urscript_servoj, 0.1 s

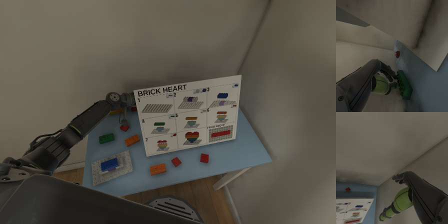R joints 109 17 -59 65 -117 104 -140, 585 -109 549, -1 0 -100, 100 0 -1, 96, tips 15 -12 123, 21 106 124, 4 106 125, -13 107 122, -28 104 102. L joints 24 37 -31 73 107 -32 -116, 591 235 41, 70 -10 -70, -19 93 -31, 5, tips 15 -37 125, 24 -57 125, 6 -56 125, -10 -40 66, -22 -39 59. Torso joints 472. Base. Camera 96 20 651, 58 15 -80, 25 -97 0
servoj([1.8960, 0.2919, -1.0314, 1.1279, -2.0503, 1.8168, -2.4511]) # right
rq_move(0) # right
set_thumb([0.015, -0.012, 0.123]) # right
set_index([0.021, 0.106, 0.124]) # right
set_middle([0.004, 0.106, 0.125]) # right
set_ring([-0.013, 0.107, 0.122]) # right
set_little([-0.028, 0.104, 0.102]) # right
servoj([0.4128, 0.6509, -0.5429, 1.2689, 1.8700, -0.5624, -2.0163]) # left
rq_move(243) # left
set_thumb([0.015, -0.037, 0.125]) # left
set_index([0.024, -0.057, 0.125]) # left
set_middle([0.006, -0.056, 0.125]) # left
set_ring([-0.010, -0.040, 0.066]) # left
set_little([-0.022, -0.039, 0.059]) # left
set_torso([0.472])
set_base([0.000, 0.000, 0.0000])

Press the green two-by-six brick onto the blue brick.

servoj([0.4058, 0.6375, -0.5332, 1.2505, 1.8760, -0.5673, -2.0429]) # left
set_index([0.023, -0.056, 0.126]) # left
set_little([-0.021, -0.039, 0.060]) # left
set_base([0.000, 0.000, -0.0003])
